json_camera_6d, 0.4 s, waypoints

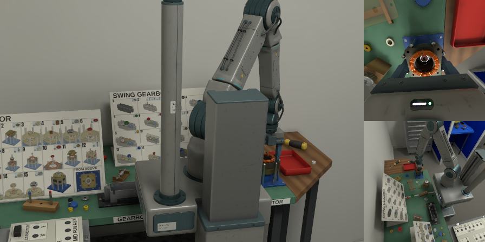R 312 146 1746, -2 94 35, 97 -6 22, 83. Base. Camera 846, 2 -93 -36
{"arm": {"position": [0.312, 0.146, 1.746], "rotation": [-0.227, -0.344, 0.911, 0.974, -0.062, 0.219], "gripper": 0.083}, "base": [0.000, 0.000, 0.000]}

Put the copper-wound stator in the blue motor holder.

{"arm": {"position": [0.312, 0.147, 1.747], "rotation": [-0.227, -0.345, 0.911, 0.974, -0.062, 0.220], "gripper": 0.098}, "base": [0.000, 0.000, 0.000]}
